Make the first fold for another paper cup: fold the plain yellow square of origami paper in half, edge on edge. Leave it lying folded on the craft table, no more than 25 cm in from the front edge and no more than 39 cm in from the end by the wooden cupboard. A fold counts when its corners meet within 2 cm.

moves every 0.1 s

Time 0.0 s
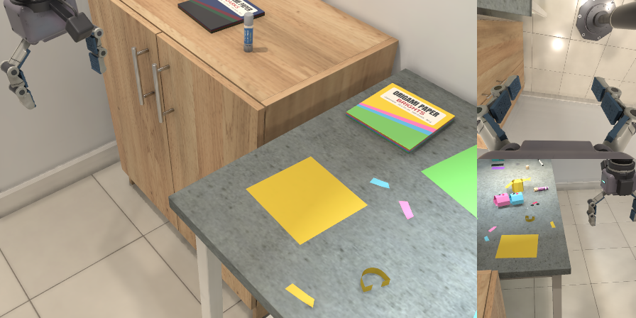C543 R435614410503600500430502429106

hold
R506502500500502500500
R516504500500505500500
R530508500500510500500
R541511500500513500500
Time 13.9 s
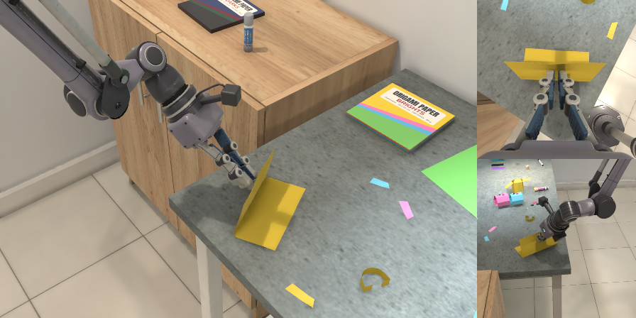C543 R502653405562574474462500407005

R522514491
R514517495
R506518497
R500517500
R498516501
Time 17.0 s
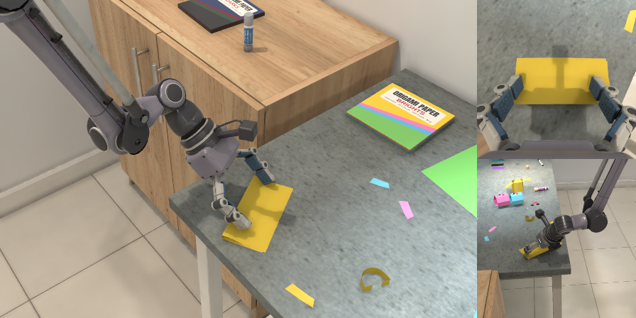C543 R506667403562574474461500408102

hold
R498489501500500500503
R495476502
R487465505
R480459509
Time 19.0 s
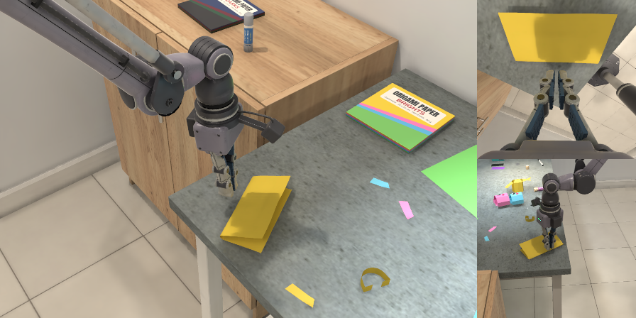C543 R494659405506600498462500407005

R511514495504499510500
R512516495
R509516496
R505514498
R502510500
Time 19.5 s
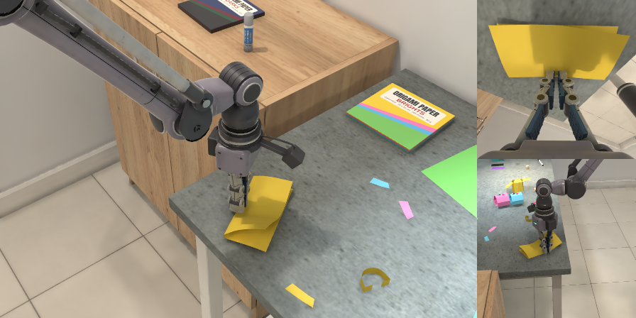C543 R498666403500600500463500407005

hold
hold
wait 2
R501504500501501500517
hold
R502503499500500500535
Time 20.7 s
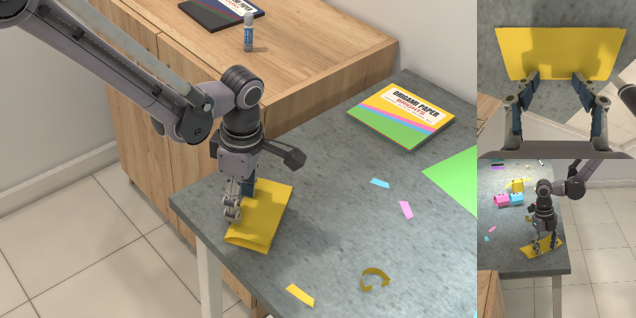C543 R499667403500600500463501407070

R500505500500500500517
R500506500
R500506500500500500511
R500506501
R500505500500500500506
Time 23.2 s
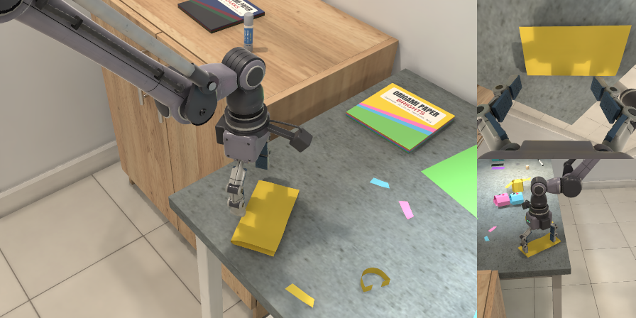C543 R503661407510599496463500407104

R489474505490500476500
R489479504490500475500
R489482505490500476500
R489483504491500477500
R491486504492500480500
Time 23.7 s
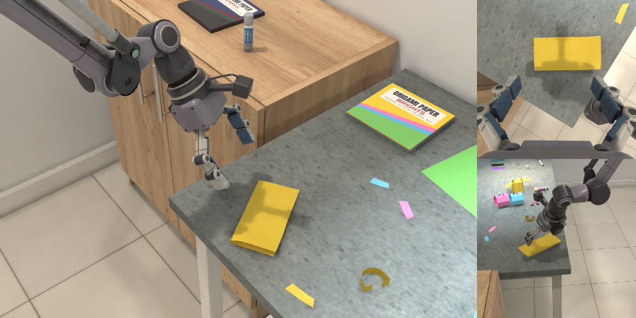C543 R497649409551583480463500407104

R493490503494500485500
R496495502497501492500
R499499500
hold
hold
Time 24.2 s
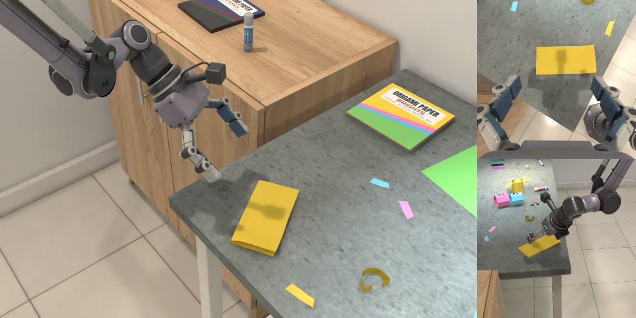C543 R495647410562574475462501407104

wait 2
R505506495499499500500
R510512489499498500500
R514518483500498500500
R516523481501498500500
R516528482500498500500
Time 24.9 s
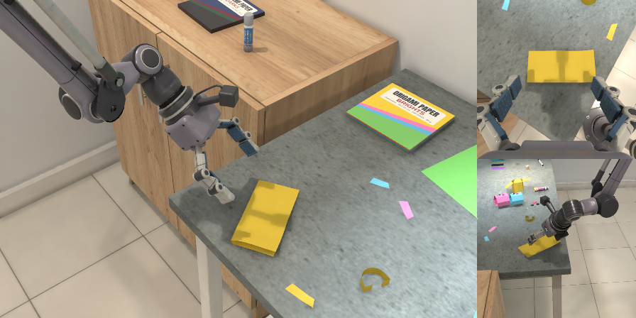C543 R501654404563574477465500406104

R514530485500498500500
R510526490
R505520495
R502515498
R500512500
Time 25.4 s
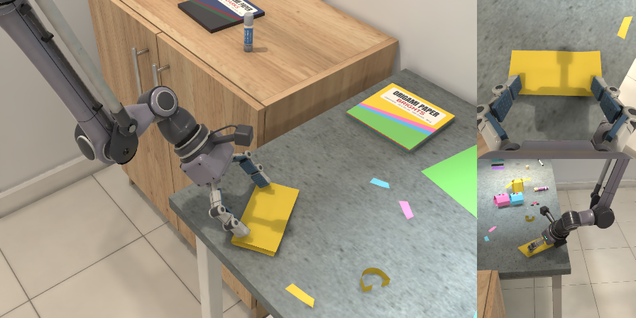C543 R505667399564574478467500406104

R500509500
R500507500
R499506501
R499506501
hold
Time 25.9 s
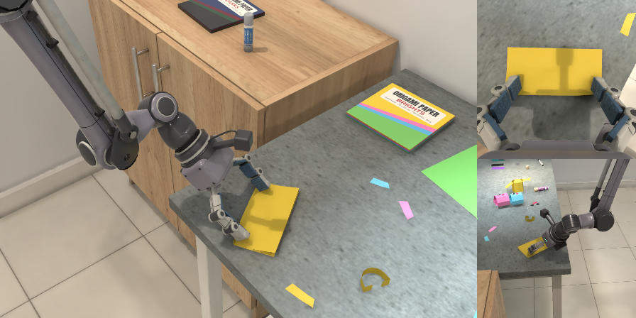C543 R505668399564573478467500406106

hold
R499501501500499501497
R499495501
R499489500
R498482501
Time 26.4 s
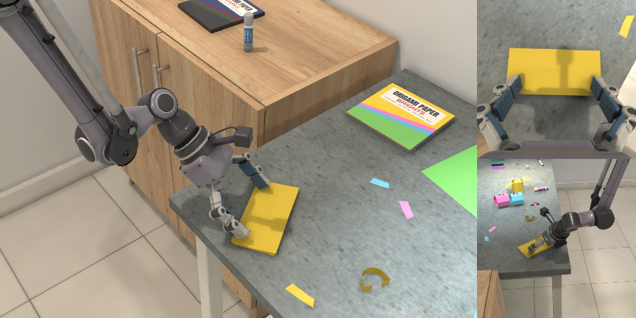C543 R505666399564574478468500405103

R493475503
R487469505
R482468507
R479472508500500500503
R481478507
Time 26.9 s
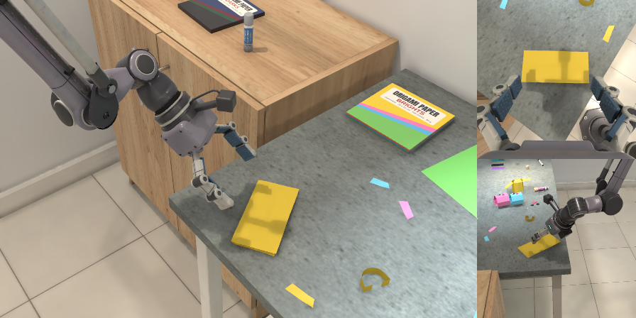C543 R497651402563574478467500405106

R485484506
R492492503
hold
hold
hold
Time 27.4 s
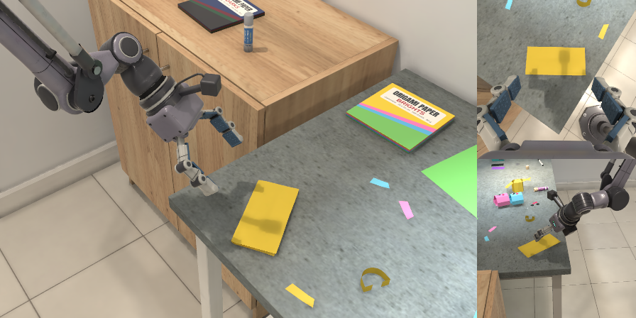C543 R493647403563574478468500405106

R500500500
hold
hold
hold
hold
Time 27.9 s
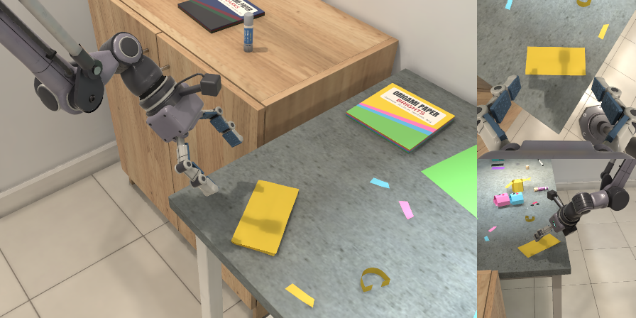C543 R493647403563574478468500405106

done
